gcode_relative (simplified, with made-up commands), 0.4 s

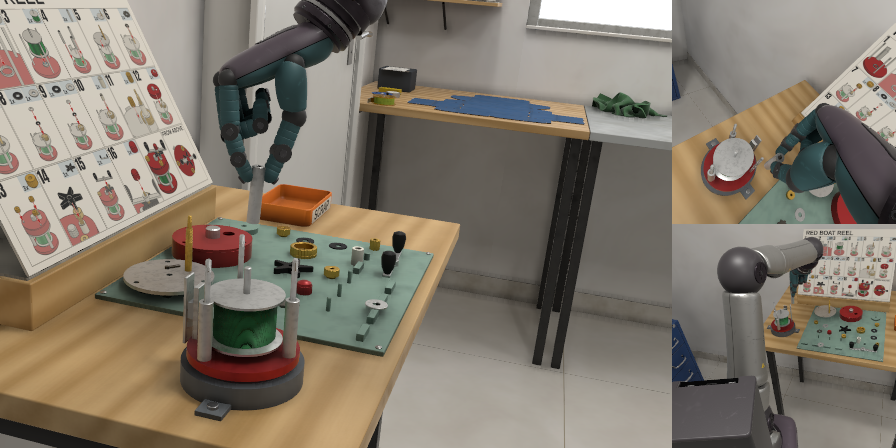R 593 -130 176, -2 20 -98, 99 10 0, 0, tips 15 35 124, 16 56 126, 7 45 63, -10 42 56, -22 42 51. Base. Camera 588 554 339, -10 -95 -29, -99 8 8

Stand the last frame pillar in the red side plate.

G91 G1 X3.6 Y5.5 Z-1.1 A-0.3 B0.2 C1.7 S0.0
